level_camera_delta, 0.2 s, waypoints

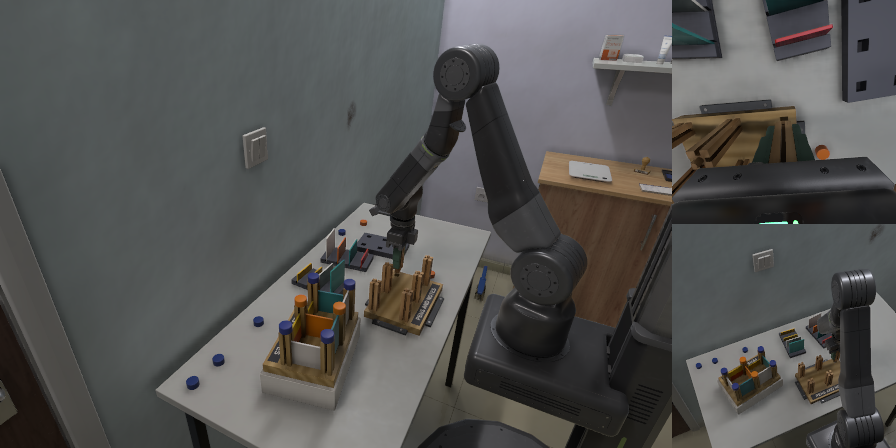R 188 679 1029, 0 100 0, 47 0 88, 23. Base. Camera 747, 0 47 88, 100 -1 0

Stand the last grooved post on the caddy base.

R500501502500500500477 B501500500
